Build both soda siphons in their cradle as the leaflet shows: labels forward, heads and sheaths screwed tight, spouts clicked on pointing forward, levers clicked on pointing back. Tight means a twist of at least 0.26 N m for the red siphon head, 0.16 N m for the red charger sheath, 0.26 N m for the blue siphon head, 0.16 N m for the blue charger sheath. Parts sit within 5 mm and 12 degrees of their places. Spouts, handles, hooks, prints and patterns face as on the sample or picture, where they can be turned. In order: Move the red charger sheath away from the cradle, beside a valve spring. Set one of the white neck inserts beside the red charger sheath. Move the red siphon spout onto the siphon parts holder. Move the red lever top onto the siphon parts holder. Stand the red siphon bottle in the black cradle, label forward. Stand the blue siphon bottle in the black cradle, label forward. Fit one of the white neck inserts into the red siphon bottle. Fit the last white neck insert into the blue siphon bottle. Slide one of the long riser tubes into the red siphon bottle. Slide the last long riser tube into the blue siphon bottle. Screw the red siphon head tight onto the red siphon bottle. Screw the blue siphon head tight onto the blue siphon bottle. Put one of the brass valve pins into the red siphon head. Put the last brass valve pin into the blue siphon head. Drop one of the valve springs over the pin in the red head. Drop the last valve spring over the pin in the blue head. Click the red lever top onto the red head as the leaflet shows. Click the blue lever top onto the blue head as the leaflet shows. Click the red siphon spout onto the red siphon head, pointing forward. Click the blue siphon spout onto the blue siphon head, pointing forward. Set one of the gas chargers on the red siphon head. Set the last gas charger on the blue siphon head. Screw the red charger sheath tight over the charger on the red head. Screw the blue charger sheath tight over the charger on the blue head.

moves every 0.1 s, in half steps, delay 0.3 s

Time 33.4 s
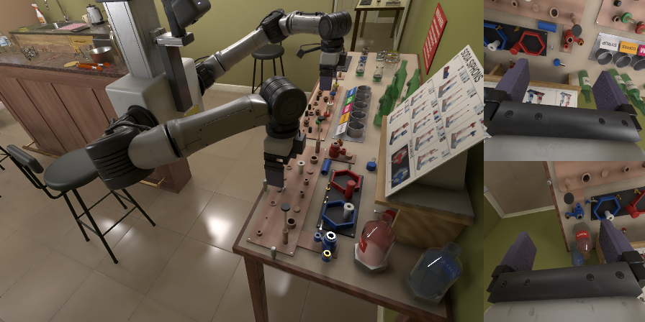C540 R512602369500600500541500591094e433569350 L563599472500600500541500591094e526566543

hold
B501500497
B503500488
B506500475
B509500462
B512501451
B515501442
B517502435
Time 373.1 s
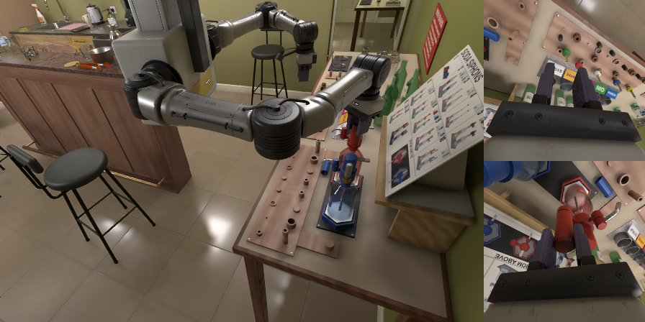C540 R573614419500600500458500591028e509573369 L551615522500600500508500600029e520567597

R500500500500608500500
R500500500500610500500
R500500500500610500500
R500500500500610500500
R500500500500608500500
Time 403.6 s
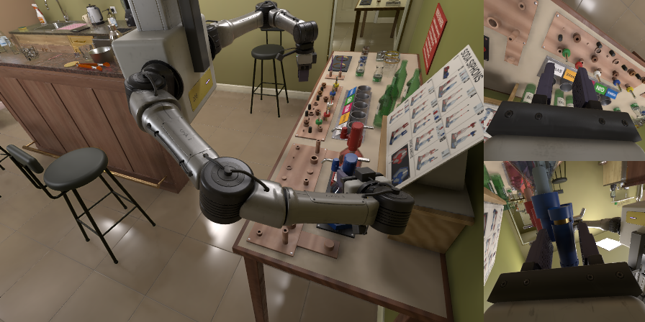C540 R556621380490535593401500489039e481586340 L551615522500600500508500600029e520566597

R502474482
R503462473500500500516e503478497
R503448478e498470494
R502438489e497468492
R499432509497498497500
R496432536493496492500
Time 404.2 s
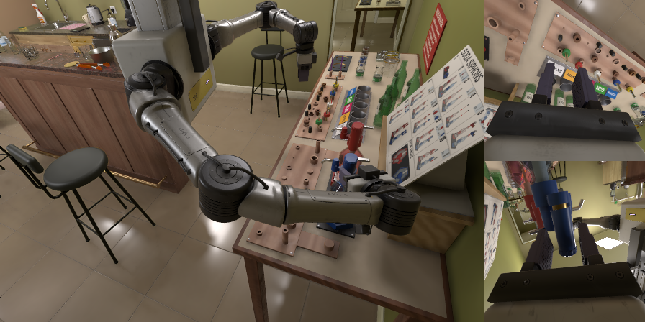C540 R557616376490535593401500490039e481584340 L551615522500600500508500600029e520566597

R495446540480492480500
R498468529464484466500
R499486515453476458500
R500500506450472456500
R498506501449468459500
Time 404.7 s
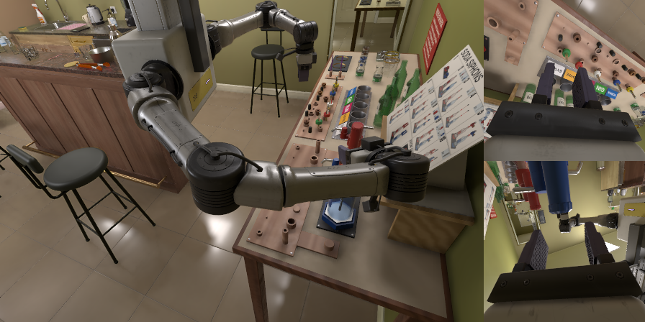C540 R556598381490546588402509484055e479571337 L551615522500600500508500600029e520566597

R499508498448464463500
R501506496448460468500
R501504496447458472500
R501504496447456477500e514462514
R501504496448456480500
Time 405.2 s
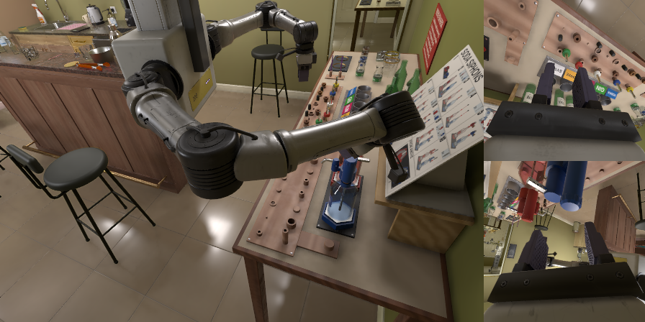C540 R556599382494584554420528447055e480561338 L551615522500600500508500600029e520566597

R501512496455460487500
R501524496463468492500
R501528497475478496500
R500526500487490498500
R500518500
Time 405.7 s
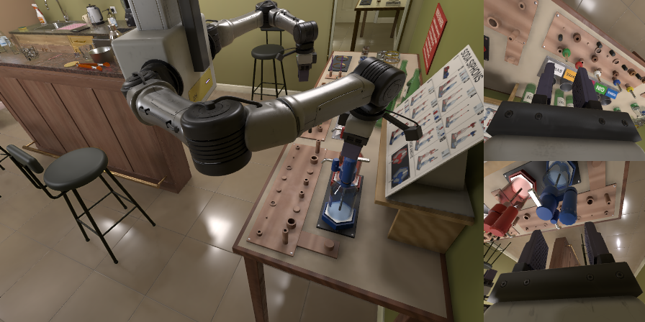C540 R556601381498600509453507412055e484554341 L551615522500600500508500600029e520566597

R500508500500500500500
hold
hold
R499508498
R499516498
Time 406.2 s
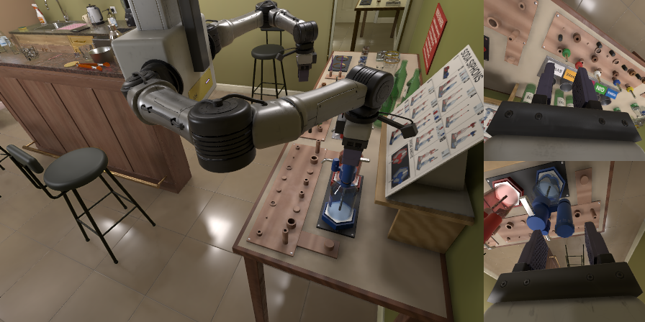C540 R556606381500600500459499409055e485555342 L551615522500600500508500600029e520566597

R499524498
R500526500501502497500
R500524500
R500518500500500500500e500502500
R500510500e501496502
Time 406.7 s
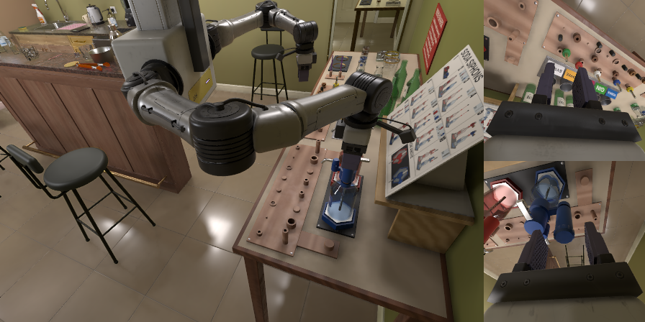C540 R556610380500600500459500409055e485557342 L551615522500600500508500600029e520566597

hold
hold
R500500500500500500469
hold
hold
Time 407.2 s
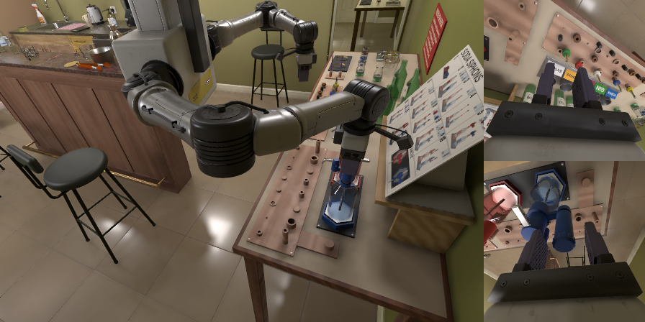C540 R556613380500600500459500409055e485558342 L551615522500600500508500600029e520566597

hold
hold
hold
hold
hold
hold
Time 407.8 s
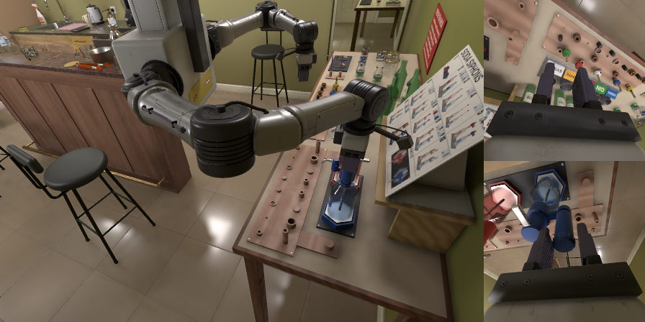C540 R556613380500600500459500409032e485558342 L551615522500600500508500600029e520566597

hold
R500500500500520500504
R500500500500544500500
R500500500500570500500
R500500500500588500500
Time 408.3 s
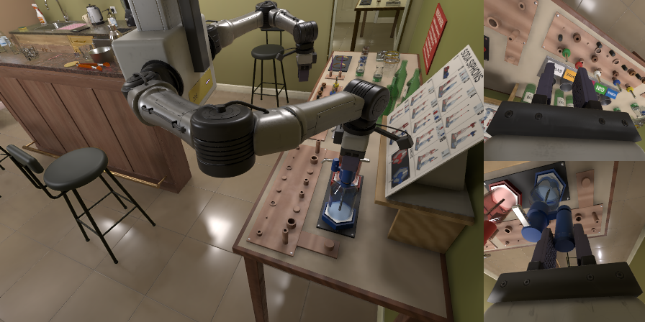C540 R556613380500600500459500409028e485558342 L551615522500600500508500600029e520566597

R500500500500596500500
R500500500502598499500e497494499
R500502500502600499500
R500502500500600500500
R500502500500598500500
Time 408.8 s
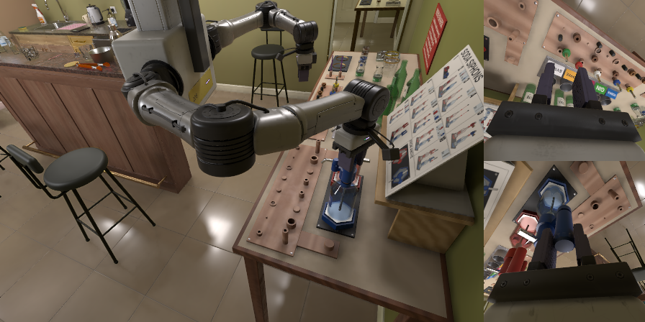C540 R556613380500600500411500454028e485557342 L551615522500600500508500600029e520566597

R500502500500594500500e498492501
R500502500500578500500
R500502500500558500510
R500502500499530498500
R500502500499510498500
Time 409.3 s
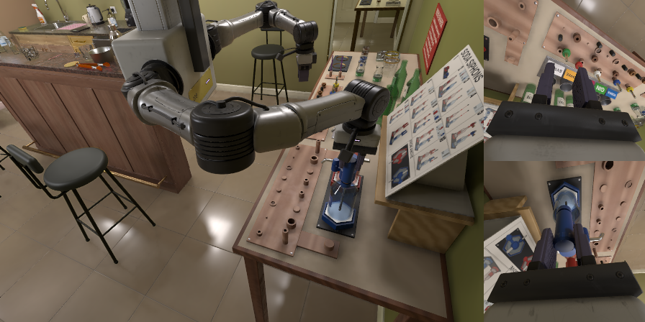C540 R556613380500600500413500550028e485555342 L551615522500600500508500600029e520566597

hold
hold
hold
R500500500500496500500
R500498500500476500500
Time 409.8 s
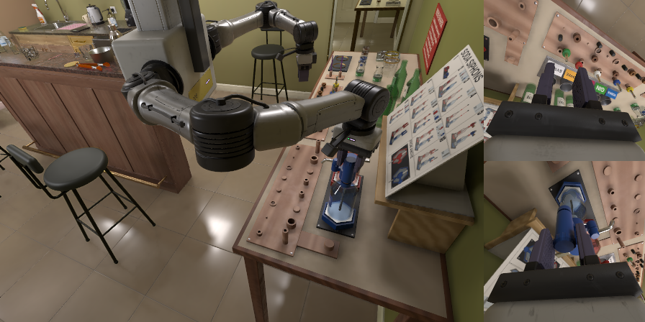C540 R556613380500600500425500566038e485555342 L551615522500600500508500600029e520566597

R500498500500452500500
R500498500500424500500
R500500500500402500500e500500500
R500500500500394500500
R500500500500392500500
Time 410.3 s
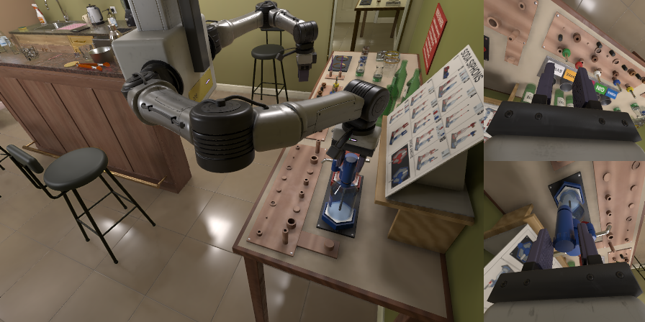C540 R556613380500600500410500545038e485556342 L551615522500600500508500600029e520566597

R500500500500392500500
R500500500500390500500
R499500498500390500500
R500500500500392500500e500500500
R500500500500392500500
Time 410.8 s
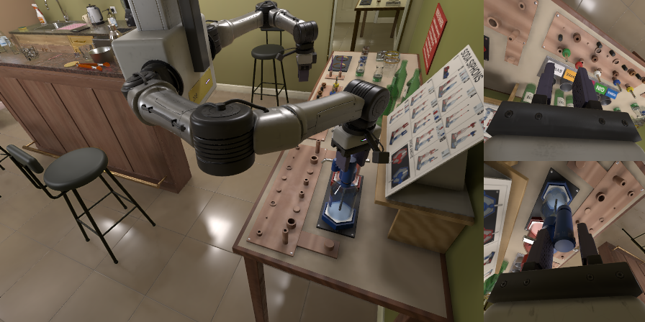C540 R556613381500600500414500448038e485558342 L551615522500600500508500600029e520566597

R500500500499392498500
R500500500499392498500
R500500500500390500500
R500500500500390500500e500502500
R500500500500392500500
